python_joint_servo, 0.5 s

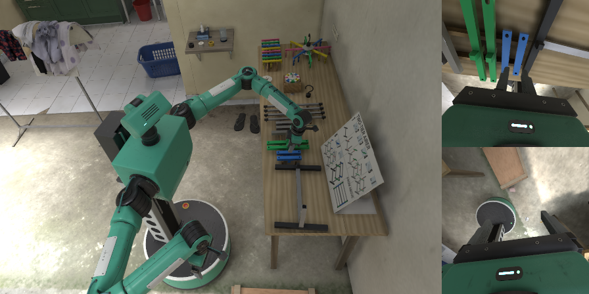R joints 108 77 -87 129 -74 103 -127, 404 -359 255, 0 0 -100, 0 -100 0, 110. L joints 100 54 -107 90 106 -88 47, 593 361 114, -20 -7 -98, 24 -97 2, 27. Torso joints 581. Base. Camera 706 -694 1340, -29 60 -75, 94 31 -11
right.servo_j([1.881, 1.351, -1.517, 2.248, -1.290, 1.801, -2.209])
right.gripper.move(0.110)
left.servo_j([1.742, 0.947, -1.874, 1.563, 1.843, -1.533, 0.817])
left.gripper.move(0.027)
torso.move(0.581)
base.move(0.000, 0.000, 0.000)

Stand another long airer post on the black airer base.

left.servo_j([1.691, 0.965, -1.929, 1.196, 1.987, -1.856, 0.466])
